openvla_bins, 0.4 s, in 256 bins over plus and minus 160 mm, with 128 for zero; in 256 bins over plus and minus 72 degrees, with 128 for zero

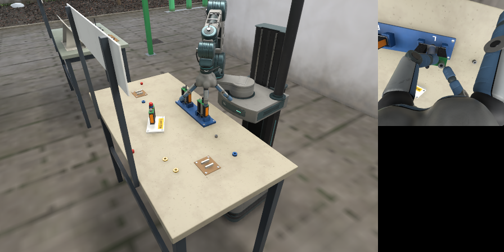R 85 -125 1219, 2 82 58, -5 58 -81, 21, tips 0 -20 158, 123 0 139, 0 20 157, -124 0 138. Base. Camera 732, -2 -81 -58

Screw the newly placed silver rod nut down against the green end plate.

128 128 128 128 128 128 14 128 133 128 128 128 128 128 124 128 128 128 128 128 128 128
